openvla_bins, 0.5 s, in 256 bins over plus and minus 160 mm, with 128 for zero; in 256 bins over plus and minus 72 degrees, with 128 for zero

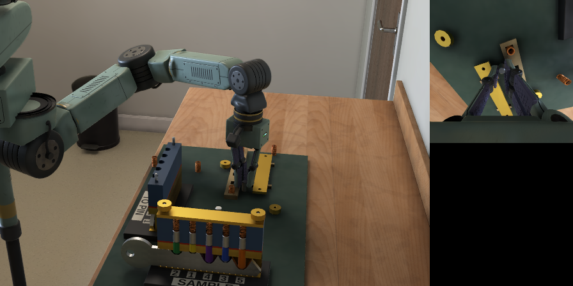R 70 80 1430, -2 90 44, -88 -22 42, 12. Base. Camera 744, 2 -90 -44

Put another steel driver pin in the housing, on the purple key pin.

128 119 123 128 128 128 17 128 128 128
